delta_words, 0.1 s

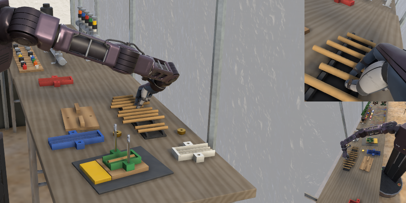R -44 650 1680, -39 91 -15, -36 0 93, 0, tips 13 30 105, 13 49 106, 5 37 59, -8 33 53, -17 33 47. Base. Camera 676, 1 35 94, 100 -2 0

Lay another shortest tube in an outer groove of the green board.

R up 1 open 1t502513495i502488495m500500498r500500498l500500498 B500500500
